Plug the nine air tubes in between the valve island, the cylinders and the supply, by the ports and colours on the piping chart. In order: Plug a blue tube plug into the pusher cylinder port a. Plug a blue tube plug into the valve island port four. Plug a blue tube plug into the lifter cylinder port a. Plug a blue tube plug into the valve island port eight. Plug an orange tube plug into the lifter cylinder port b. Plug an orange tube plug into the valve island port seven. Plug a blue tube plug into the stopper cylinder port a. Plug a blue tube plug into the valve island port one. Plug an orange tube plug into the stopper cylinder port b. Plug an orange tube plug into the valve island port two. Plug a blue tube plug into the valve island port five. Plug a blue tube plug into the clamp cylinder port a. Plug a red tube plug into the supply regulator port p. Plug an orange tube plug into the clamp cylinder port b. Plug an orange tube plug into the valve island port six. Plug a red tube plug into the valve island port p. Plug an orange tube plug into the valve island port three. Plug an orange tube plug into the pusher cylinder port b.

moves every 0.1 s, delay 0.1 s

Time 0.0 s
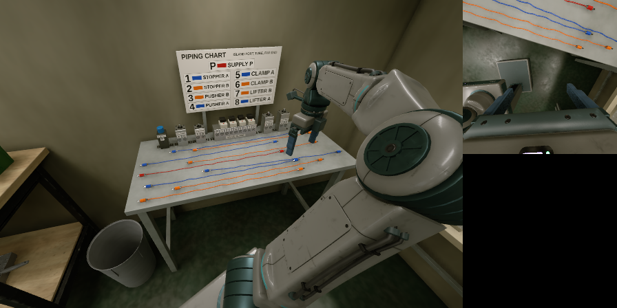C540 R561591371500600501581500558110e553531283 E464539

hold
B500500498
B500500491
B500500481
B500500471
R501500500 B500500462
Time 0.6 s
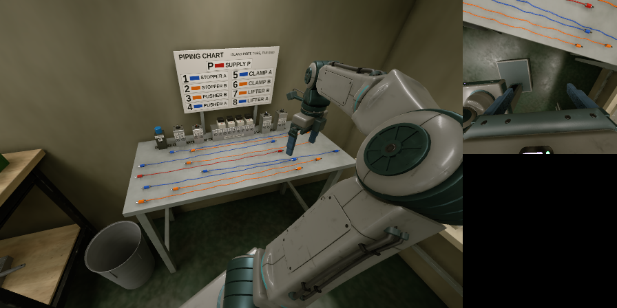C540 R561591372500600501581500558110e553531283 E464539

B500500454
B500500446
B500500440
R500500499 B500500434
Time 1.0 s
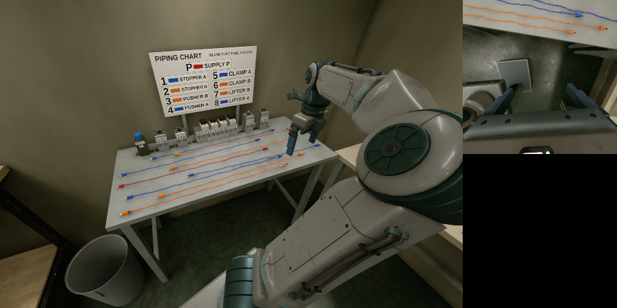C540 R561591372500600501581500558110e553531283 E464539

B500500428
R501500500 B500500422
B500500418
B500500416
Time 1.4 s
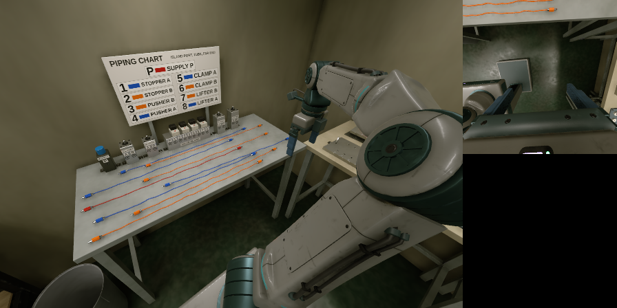C540 R561591371500600501581500558110e553531283 E464539

B500500414
B500500413
B500500413
B500500415
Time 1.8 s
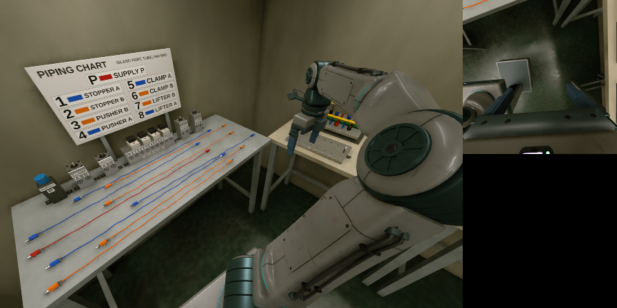C540 R561591371500600501581500558110e553531283 E464539

B500500417
B500500420
B500500425
B500500431
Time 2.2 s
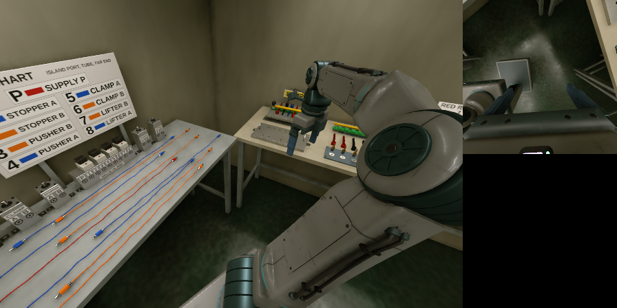C540 R561591371500600501581500558110e553531283 E464539

B500500437
B500500444
B500500452
R499500500 B500500460
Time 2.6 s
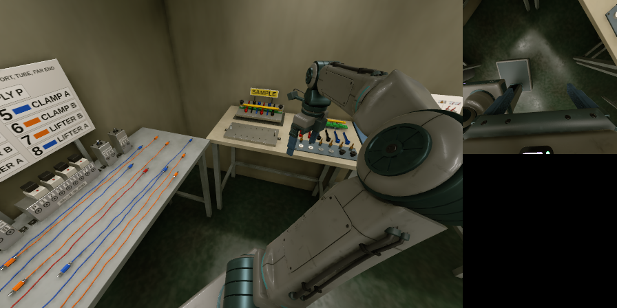C540 R561591371500600501581500558110e553531283 E464539

B500500469
B500500478
B500500488
R499500500 B502500495
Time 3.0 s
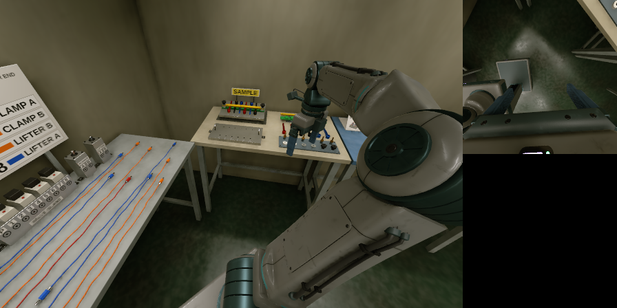C540 R561591371500600501581500558110e553531283 E464539

B510500500
B523500500
B537500500
B549500499
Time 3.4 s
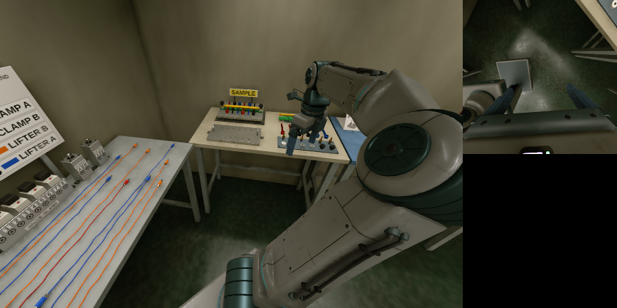C540 R561591372500600501581500558110e552531284 E464539

R499500501 B557500499
B563500499
B565500499
B565500499
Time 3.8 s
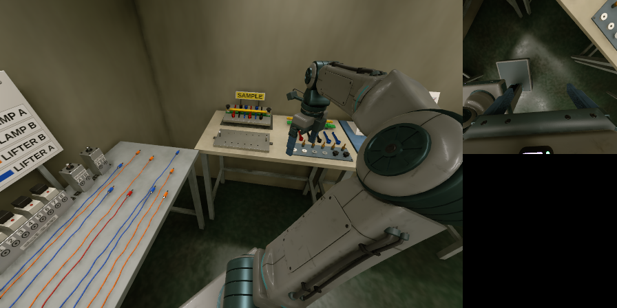C540 R561591372500600501581500558110e552531283 E464539

B561500498
B553500498
B543500499
B531500499
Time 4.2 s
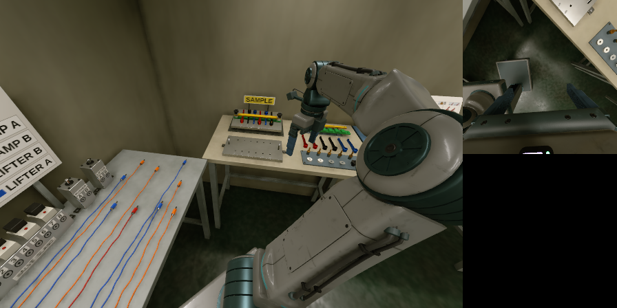C540 R561591371500600501581500558110e553531283 E465539

B517500500
B505500503
B500500511
B500500523
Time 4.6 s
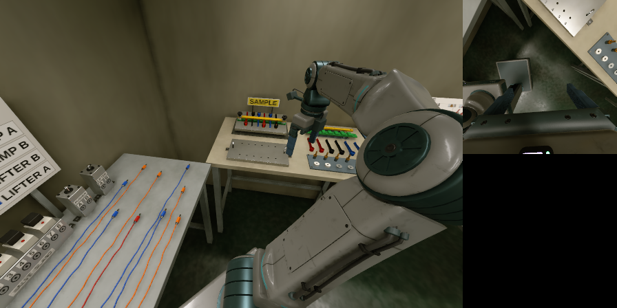C540 R561591371500600501581500558110e553531283 E465539

B501500537
R499500501 B502500549
R499500500 B502500558
B503500566
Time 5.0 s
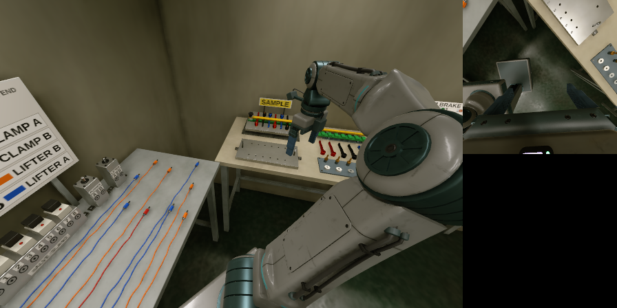C540 R561591372500600501581500558110e553531283 E464539

B503500572
B503500578
B503500581
R499499500 B504500583
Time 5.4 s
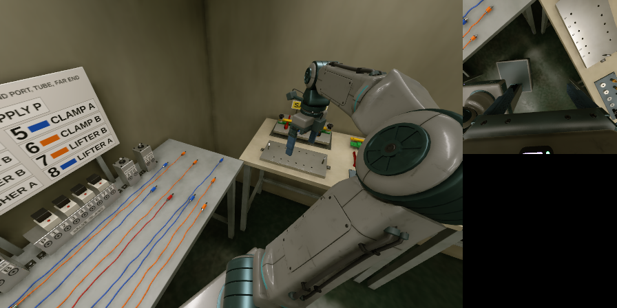C540 R560591372500600501581500558110e553531283 E465539

B504500582
B503500579
B503500574
B503500568
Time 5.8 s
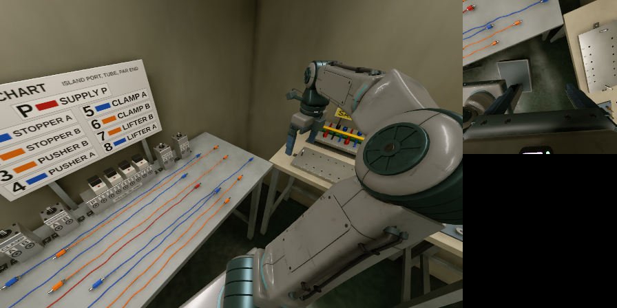C540 R560591372500600501581500558110e552531283 E465539

B503500560
R501500500 B502500550
B502500538
B501500526
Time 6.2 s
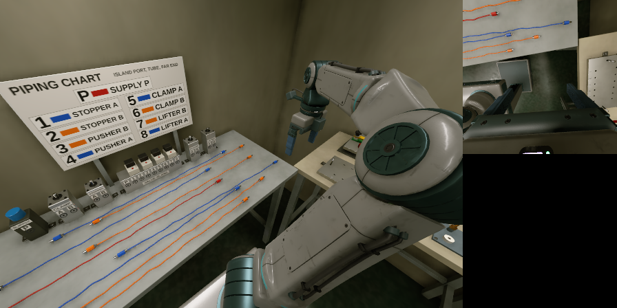C540 R560591372500600501581500558110e552531283 E464539

B501500514
R501500499
hold
hold
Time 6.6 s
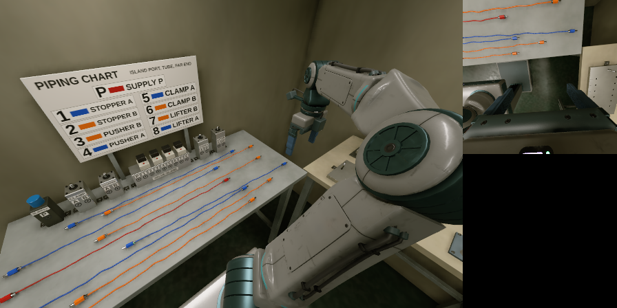C540 R561591372500600501581500558110e552531283 E464539

hold
hold
E507507
E525523
E544539
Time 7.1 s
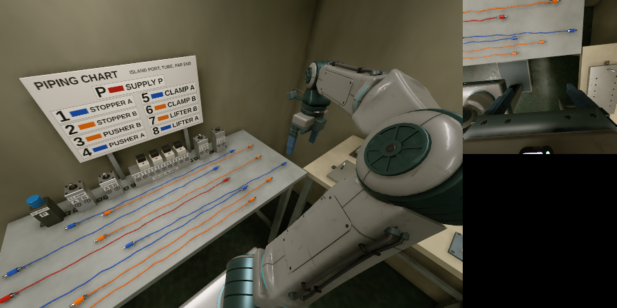C540 R561591371500600501582500558110e553531283 E465539

E549543
E535531
hold
hold
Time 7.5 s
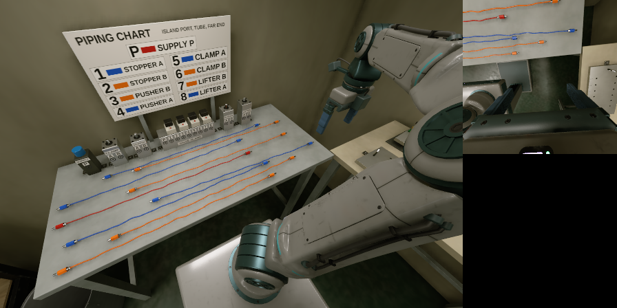C549 R585587361500600501590500543110e561528275 E475548

hold
hold
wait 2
R487502502500500500460
R473504503501500500460
